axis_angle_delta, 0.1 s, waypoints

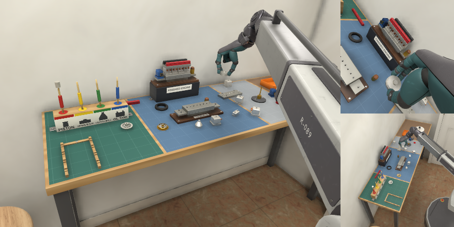R 853 -124 164, -1 0 -100, 80 60 -1, 26, tips 15 25 122, 25 66 123, 6 66 123, -8 29 66, -16 31 57. Base. Camera -29 282 475, 86 -18 -48, -18 -98 4

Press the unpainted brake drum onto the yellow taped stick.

position: -1.0 7.2 1.6; rotation: -0.02 -0.20 0.98 1.3; gripper: 1.2; thumb: 0.2 1.7 -0.5; index: -0.2 -0.9 -0.2; middle: 0.1 -0.6 -0.2; ring: 0.0 0.0 -0.3; little: 0.0 -0.1 0.1
base: 0.0 0.0 0.0
